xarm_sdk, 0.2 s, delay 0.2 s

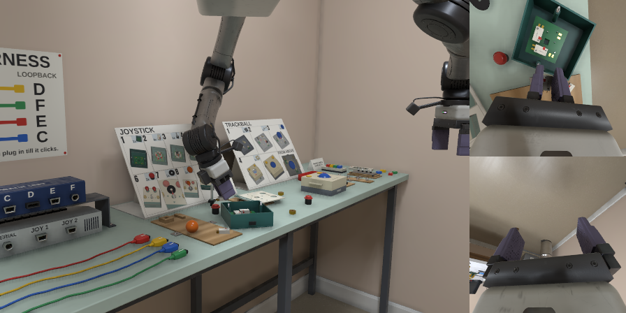R 537 87 247, 0 0 -100, 0 100 0, 94. L -15 247 95, 42 19 -89, 40 -91 0, 18. Base. Camera -45 -825 362, 5 99 -15, 100 -5 1
right.set_servo_cartesian([536.8, 87.1, 247.0, -180.0, 0.0, 179.9])
right.set_gripper_position(850)
left.set_servo_cartesian([-15.3, 247.2, 94.8, -179.8, -27.7, 23.8])
left.set_gripper_position(159)
base.move(0.0, 0.0, 0.0)

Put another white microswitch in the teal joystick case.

right.set_servo_cartesian([536.9, 87.0, 247.2, -180.0, 0.0, 179.9])
left.set_servo_cartesian([54.5, 260.8, 71.0, -180.0, -28.1, 11.4])
left.set_gripper_position(95)
base.move(-0.1, -0.1, 0.0)
